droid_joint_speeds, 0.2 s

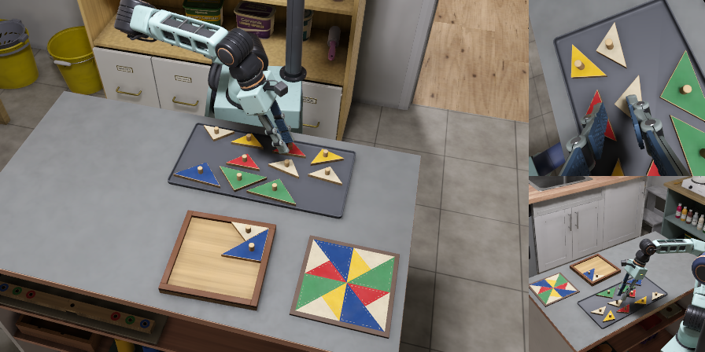R joints 72 59 120 120 138 -71 -15, 387 128 82, 13 42 -90, 96 -28 1, 30. Torso joints 137. Camera 1375 163 1074, -66 -6 -75, -8 100 -1

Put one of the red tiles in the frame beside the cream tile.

[0.05, 0.13, 0.16, 0.35, 0.05, 0.04, -0.04, 0.79, 0.000]
